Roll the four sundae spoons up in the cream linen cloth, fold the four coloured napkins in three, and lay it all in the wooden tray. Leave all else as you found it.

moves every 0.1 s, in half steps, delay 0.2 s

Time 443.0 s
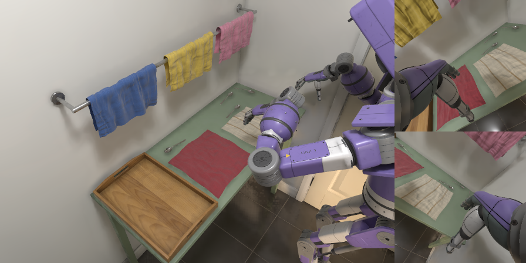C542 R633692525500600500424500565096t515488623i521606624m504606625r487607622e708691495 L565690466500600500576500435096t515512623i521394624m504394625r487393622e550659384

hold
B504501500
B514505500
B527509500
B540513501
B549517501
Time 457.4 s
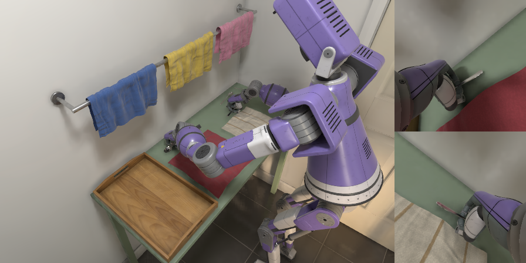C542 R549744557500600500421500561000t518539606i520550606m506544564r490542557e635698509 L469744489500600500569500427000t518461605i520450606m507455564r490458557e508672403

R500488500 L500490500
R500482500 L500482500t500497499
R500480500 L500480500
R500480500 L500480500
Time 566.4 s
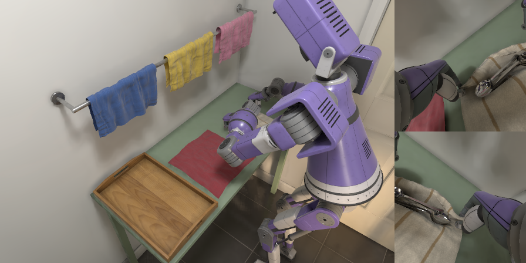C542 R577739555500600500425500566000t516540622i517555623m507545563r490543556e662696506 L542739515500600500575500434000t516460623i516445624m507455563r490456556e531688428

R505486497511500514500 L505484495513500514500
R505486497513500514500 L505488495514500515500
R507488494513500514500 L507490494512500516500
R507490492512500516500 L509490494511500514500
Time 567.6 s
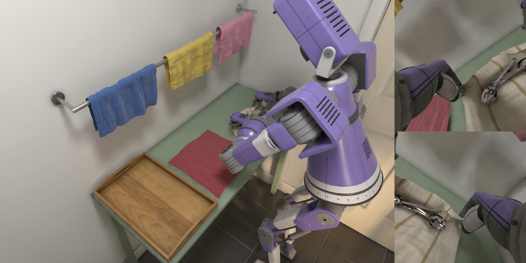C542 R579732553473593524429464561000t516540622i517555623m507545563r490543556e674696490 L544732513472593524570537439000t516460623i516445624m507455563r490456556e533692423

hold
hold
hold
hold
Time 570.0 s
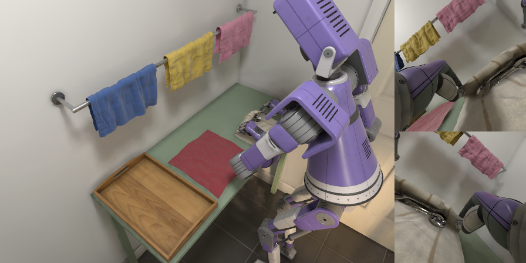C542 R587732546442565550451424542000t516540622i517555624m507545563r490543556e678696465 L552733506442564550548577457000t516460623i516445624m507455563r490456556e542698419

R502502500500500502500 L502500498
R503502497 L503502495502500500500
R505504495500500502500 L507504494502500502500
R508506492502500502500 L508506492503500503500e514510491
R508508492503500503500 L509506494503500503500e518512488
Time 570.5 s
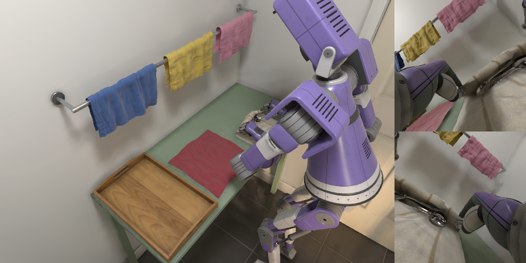C542 R588733545442564550452423542000t516540622i517555624m507545563r490543556e678695464 L553733505442564550548577458000t516460623i516445624m507455563r490456556e542698419

R509508494503500503500 L507508492e516510488
R509508494 L507510494502500502500
R507510494 L505510495
R507512494 L505510495
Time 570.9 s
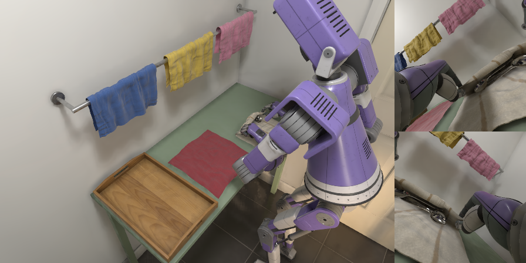C542 R590734544441562551453421540000t516540622i517555624m507545563r490543556e678695463 L555734504441562551547578459000t516460623i516445624m507455563r490456556e545700417

R505512495 L505510497
R503510495 L503510497
R502504498 L502506498
R502502500
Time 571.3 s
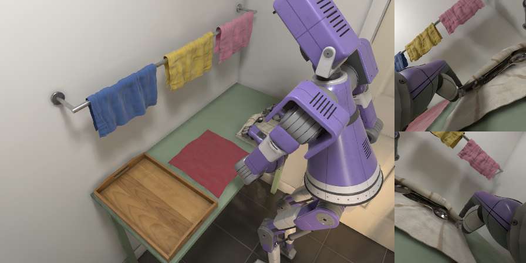C542 R591737543441562551453421540000t516540622i517555624m507545563r490543556e678695462 L556736503441562552546579460000t516460623i516445624m507455563r490456556e547701416

L500502500
hold
hold
R498498502
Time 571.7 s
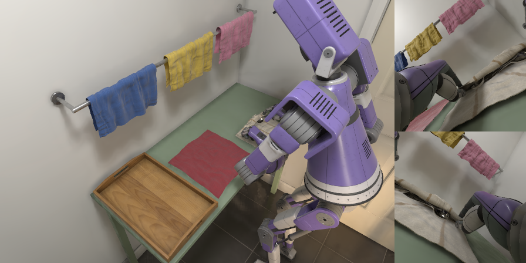C542 R591737543441562551453421540000t516540622i517555624m507545563r490543556e678695462 L556737503441562552546579460000t516460623i516445624m507455563r490456556e547701416

R497494503t500498500i500501500m500500502r500499502
R497494503t499481502i498518502m500497504r500497506
R497494503t499470502i498529502m500499509r500498506
R497494503t500473501i499526501r500499506
R497498503t500478500m500501506r500500505
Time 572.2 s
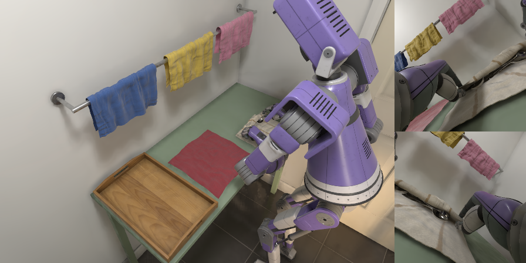C542 R591736543441562551453421540001t516536623i516559624m507544565r490542558e678695462 L556737503441562552546579460000t516460623i516445624m507455563r490456556e547701416

R498502502t500479500
R498502502t500478500
R498502500t500477500
R498502500t500477499
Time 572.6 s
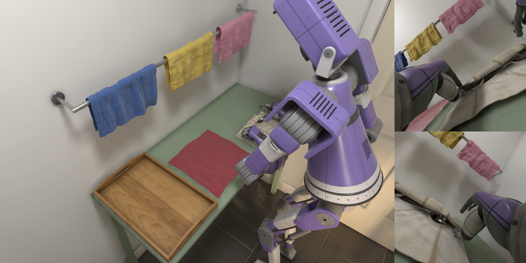C542 R590734544440561552453421540030t515519623i515585625m507544574r490541565e678695463 L556737503441562552546579460000t516460623i516445624m507455563r490456556e547701416

R498504500t500478499
R498506502t500479498
R498506502
R498506502t500481498
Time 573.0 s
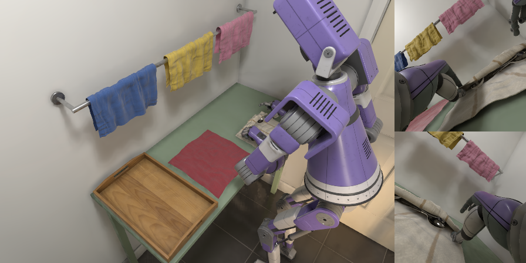C542 R589732544440561552454421540039t515511624i515585625m507544574r490541566e678695463 L556737503441562552546579460000t516460623i516445624m507455563r490456556e547701416

R498504502t500483498
R498504502t501484498
hold
R500506500t501488498
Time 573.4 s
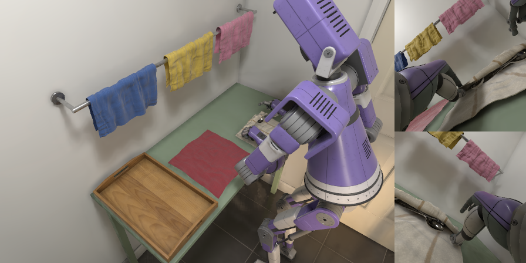C542 R588731545440561552453421540043t515506624i515585625m507544574r490541566e678695464 L556737503441562552546579460000t516460623i516445624m507455563r490456556e547701416

Rt501490498
Rt501492498
Rt502495498
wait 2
Rt502495500
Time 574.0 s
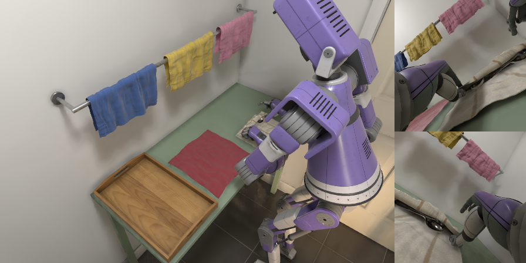C542 R588731545440562552453421540045t516504622i515585625m507544574r490541566e678695464 L556737503441562552546579460000t516460623i516445624m507455563r490456556e547701416

hold
L498498502t500499499i500501499m500500502r500501502
L497494503t499513501i499488501m500501503r500503506
Rt502496499 L497492503t499522502i498479502m499501509r500501507
L497492503t500521502i499480502m500501505r500501506
L498492502m500500503r500501505
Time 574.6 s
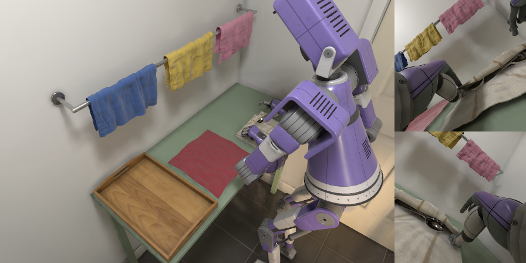C542 R588731545441562552453421540045t518504622i515585625m507544574r490541566e678695464 L556737503441562552546579460000t516462623i516443623m507455565r490458559e547701416

Rt501497500 L498496500t500512500m500500502
Rt501498500 L498496500t500511500m500500504
L498496500t500511500
Rt500498500 L498496502t499510500
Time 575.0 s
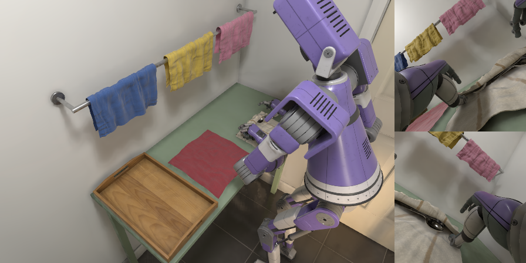C542 R588731545441562552453421540045t519504622i515585625m507544574r490541566e678695464 L555735504441561552546579460023t516478624i515423625m506456571r490460566e546701416

Rt500498500 L498494502
Rt500499500 L500494502t499507501
L500494500
Rt500499500 Lt500502501
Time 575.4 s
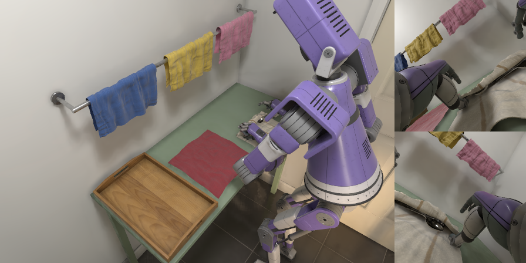C542 R588732545441562551453421540044t519505622i515585625m507544574r490541566e678695464 L555733504441561552546579460031t515485624i515423625m506456574r490460566e545700416

Rt500500501
Lt500499500
Rt501500501 Lt500498500
Rt500499500 Lt500497500
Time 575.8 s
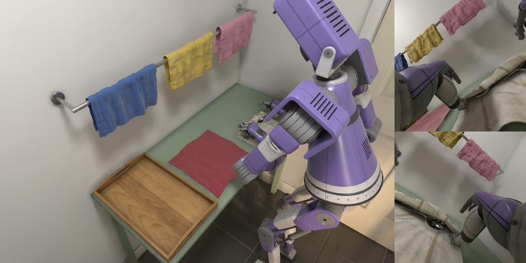C542 R588732545441562551453421540043t519507622i515585625m507544574r490541566e678695464 L555732504441562552546579460034t515488625i515423625m506456574r490460566e545700416

Rt500499500 Lt500496500
Rt499500500
Rt500501500
Rt500501500
R505498495t499501501 L507496494
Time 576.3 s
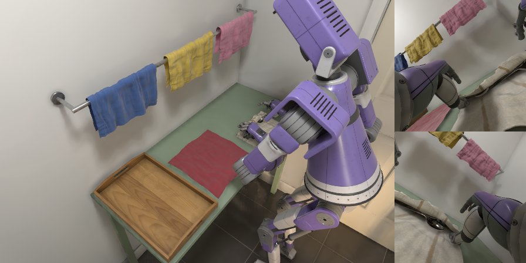C542 R588732545441562551453421540041t518508623i515585625m507544574r490541566e678695464 L555732504441562552546579460030t515484625i515423625m506456574r490460566e545700416

R515494486t497500501 L517494486
R519484484495500497500t497500501 L521486483497500495500e512510479
R514476487490498490500 L516478488491502488500e507508474
R502468489482498483500 L512472497486502481500e497502484
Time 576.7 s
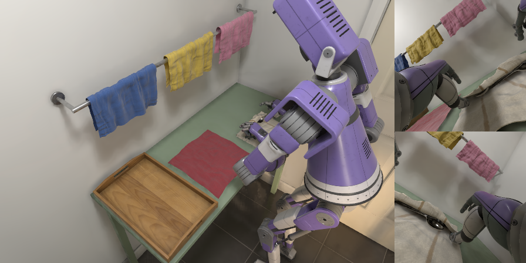C542 R590731543441562551453422541041t517509624i515585625m507544574r490541566e679694462 L557731502441562552547578459029t515484625i515423625m506456574r490460566e546701415

R492460490477496478500 L510468508482502475500e492496500
R487466488474496477500 L511470514481504471500e492496508
R489478488472496475500 L510476516481504469500e494496511
R489490488472496475500 L507486515481502469500e499498513
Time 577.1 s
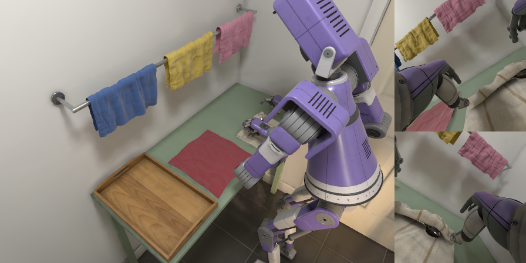C542 R590724541449576540443435550041t515509624i515585625m507544574r490541566e686690464 L560726502453576545558565450029t515484625i515423625m506456574r490460566e546701412

R487494488472498475500 L505490515481502467500e499496515
R488498490472498475500 L505494515481502467500
R490498492470498476500 L503494516481502469500
R490500492470498476500 L503494516481502469500
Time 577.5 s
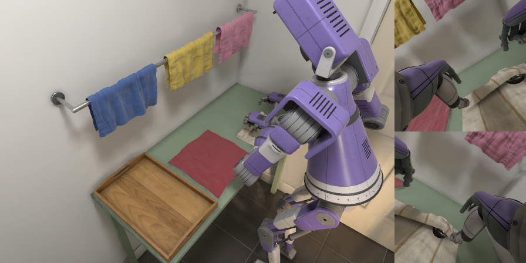C542 R588722537463590522432458560041t515509624i515585625m507544574r490541566e689688475 L563723505474591533569542441029t515484625i515423625m506456574r490460566e545701415

R488500490471498478500 L503496516481502467500e493490526
R490498492474498477500 L503498516483502469500e488486527
R490498494477498478500 L501496516486502472500e493488524
R493500495482498485500 L501498512487502480500
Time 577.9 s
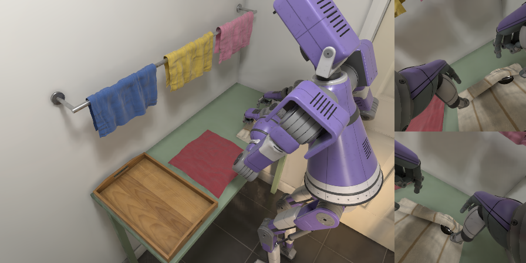C542 R586722534479598500426484565041t515509624i515585625m507544574r490541566e685688490 L564723508497598520575515436029t515484625i515423625m506456574r490460566e545699419

R497500497488500490500 L499500506491500488500
R500500498492500493500 L501500504
L500500500500500498500
hold
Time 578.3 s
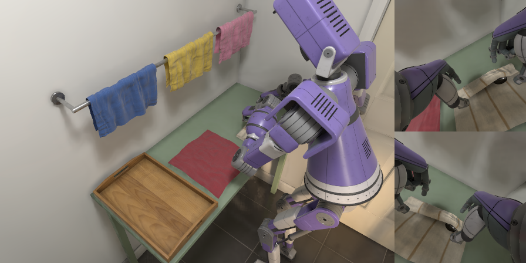C542 R586722533490599489425500566041t515509624i515585625m507544574r490541566e680688500 L565722510510599512576500435029t515484625i515423625m506456574r490460566e545698424

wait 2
Lt500501500i500498500m500500501
Lt500507501i501490502m499499514r500501506
Lt500517500i503484501m498489534r499497528
Lt500524499i505478499m498459546r498469551
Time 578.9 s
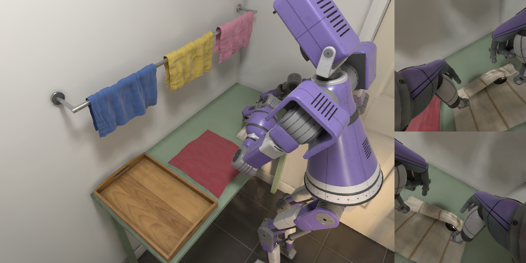C542 R586722533490599488424501565041t515509624i515585625m507544574r490541566e680688501 L565722510510599512576500435030t515484625i515423625m506456574r490460566e545698424

Lt500521498i505484498m499446534r498441546
Li503489497m500456514r499444523
Lm500474502r500464503
Lt500501500r500484498
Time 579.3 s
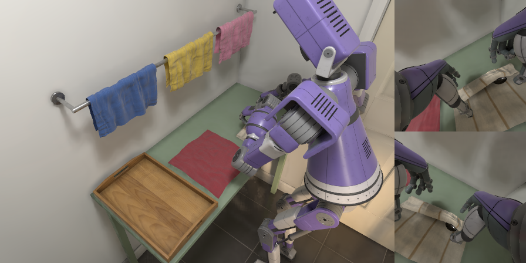C542 R586722533490599488424501565041t515509624i515585625m507544574r490541566e680688501 L565722510510599512576500435084t515508624i520399626m504420624r488431619e545698424

hold
hold
Rt500499500i500501500m499500501
Rt500495501i501506501m499501512r500498505
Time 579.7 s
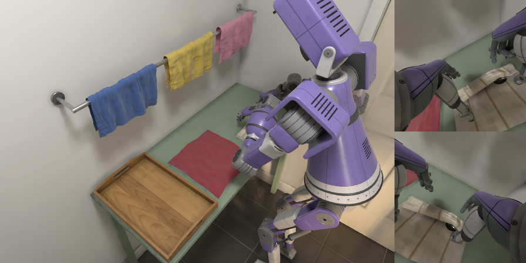C542 R586722533490599488424501565041t515509624i515585625m507544574r490541566e680688501 L565722509510599512576500435096t515512623i521398626m504394626r488394622e545698424

Rt500488501i503510501m498512533r499500525
Rt500483499i505516499m498541546r498527550
Rt500485498i504511499m499554536r498555549
Ri503509498m500543515r498563526
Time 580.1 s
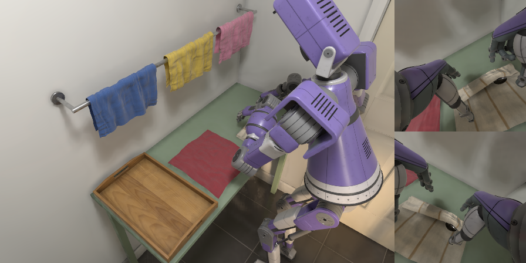C542 R586722533490599488424501565057t515500625i517594626m505549600r490538584e680688501 L565722509510599512576500435096t515512623i521398626m504394626r488393621e545698424

Rm500525502r500534506
Rm500512500r500517498
Rm500506500r500507498
hold
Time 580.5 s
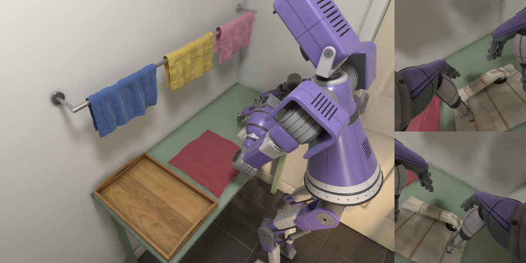C542 R586722533490599488424501565096t515488623i521603625m504602626r488600623e680688501 L565722510510599512576500435096t515512623i521398626m504394626r488393621e545698424

Rt500508501i500498500m500497499r500499499 Lt500497501i500501500m500503500r500504500
R498500500t500509501i500492500m500491499r500491500 L500500502t500491502i500506500m500508500r500509500
R498500498t500508501i500491500m500488500r500488500 L500500502500500498500t500489501i500508499m500511499r500512500
R499500496498500498500t500506500i500496499m500494500r500495500 L502500502t500494501m500510500r500505500
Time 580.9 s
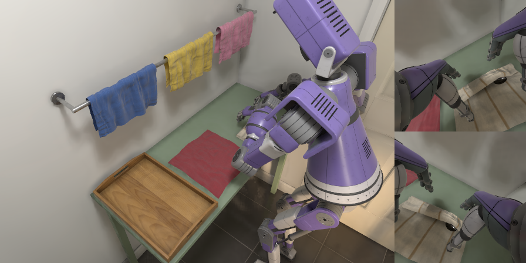C542 R586722533490599488424501565094t515492624i521600626m504604625r488604621e680688501 L565722510510599512576500435096t515511624i521401626m504396626r488396622e545698424

R499500496496500499500t500505500i500498499m500495500r500495500 L504502501497500497500t500497500i500501499m500505500r500505500
R497500497496500499500t500505500i500499500m500499500 L504502501497500495500t500501500i500501500m500501500
R497502497495500497500t500509501i500495501m500496501 L504502501499500494500t500495501i500503501m500501500
R499504496495500495500t499500500i500499500m500499500 L506504501498500492500t500499500i501500500
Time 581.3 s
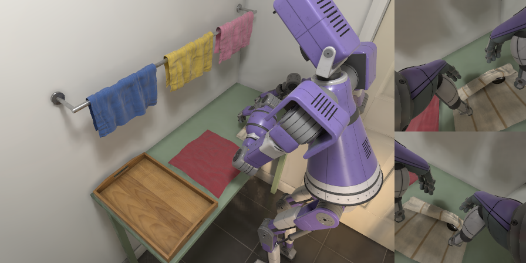C542 R585722532491599486424502565078t515501624i521593625m504594625r488594622e679688501 L566723510512599510576497435080t515502625i521407625m504407625r488406622e545698424

R499504496493500497500t500498500i500501500 L506504501496500493500t500498499i500499500
R499504496493500497500 L505504503497500495500
R499504496495500497500 L504504501499500494500t499500500i500501500m500501500
R499504496495500497500t500499500 L504506501498500492500t500499500i500499500m499500500
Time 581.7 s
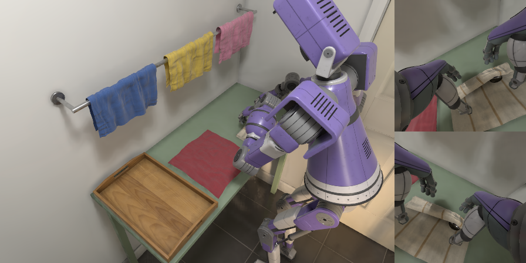C542 R585723531493598482425507565075t515502625i521592626m504592625r488593622e678688503 L567723510517598508575492435077t515499625i521408625m504408625r488407622e546698424

R499506496493500497500 L502506500498500492500t500499500i500499500m500499500
R500506498493500495500 L502506500499500494500i500499500
R500506500 L502510500497500497500
R502508500498500498500 L502512500
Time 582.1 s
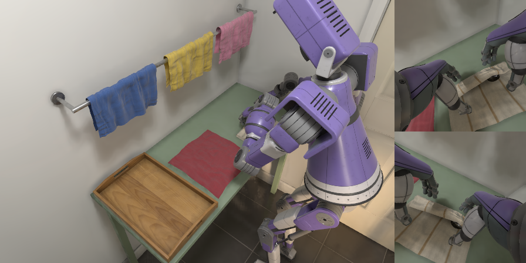C542 R585724530496597477425512565076t515501625i521592626m504593625r488593622e676689504 L568724510523597507575488435076t515498624i521407625m504407625r488407622e547698424

R503512497 L503514497
R502516498 L503520497m500501500
R502520498 L502522498
R502518498 L500520498
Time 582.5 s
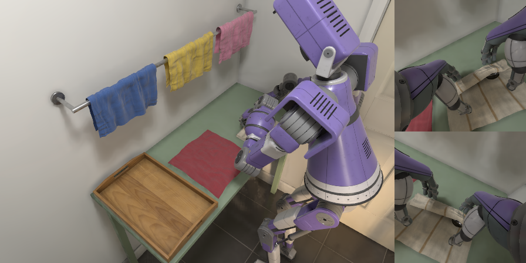C542 R585726530497597476425514565076t515501625i521592626m504593625r488593622e676689504 L569727510524597506575486435076t515498624i521407625m504407625r488407622e547699424

R502514498 L500514500
R500510500 L500510500
R500506502 L500506500
L500504500
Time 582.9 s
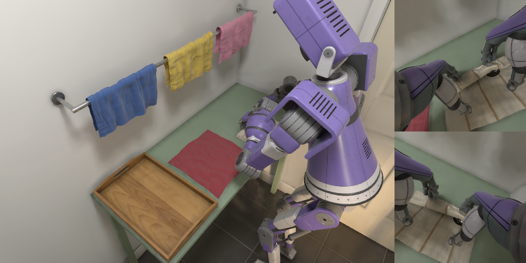C542 R586730530497597476425514565076t515501625i521592626m504593625r488593622e676689502 L569731510523597506575486435076t515498624i521407625m504408625r488407622e548700422

R500502500
hold
hold
Rm500500501
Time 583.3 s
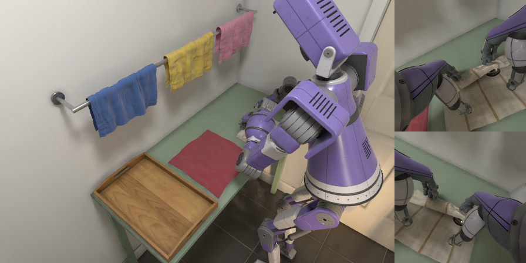C542 R586730530497597476425514565076t515501625i521592626m504592625r488593622e676690502 L569732510523597506575486435076t515498624i521407625m504408625r488407622e548700422

hold
hold
hold
hold
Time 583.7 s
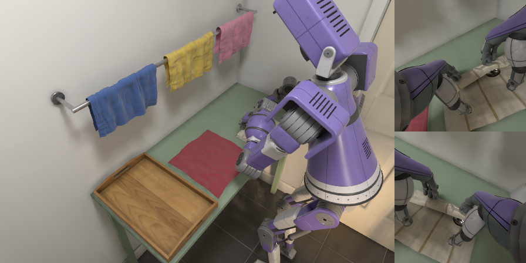C542 R586730530497597476425514565076t515501625i521592626m504593626r488593622e676690502 L569732510523597506575486435076t515498624i521407625m504408625r488407622e548700422

hold
R502500500 L500500498
Rm499500499 L502502498
R502502498
R503502497 L503502497
R505502495m501500500 L505502497
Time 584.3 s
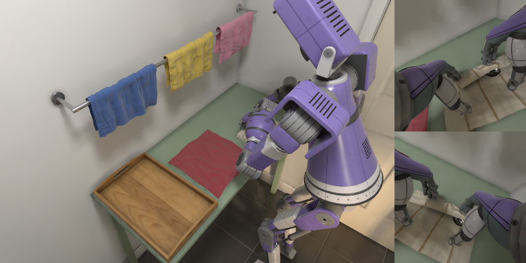C542 R586730530497597476425514565076t515501625i521592626m504592625r488593622e677690502 L569732509523597506575486435076t515498624i521407625m504408625r488407622e548700422

R505502495 L505502495
R507502494 L505502495
R507502494 L507502494e497500497
R508502492 L509502494e497502497
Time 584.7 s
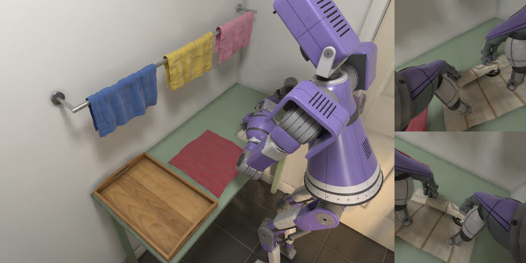C542 R587731529497597476425514565076t515501625i521592626m504593625r488593622e678689501 L570732508524597506575486435076t515498624i521407625m504408625r488407622e549700421

R508502492 L508502492e501502496
R509502494 L508502492e503504493
R509502494 L507502494e503502495
R508504492 L509502494e503502495
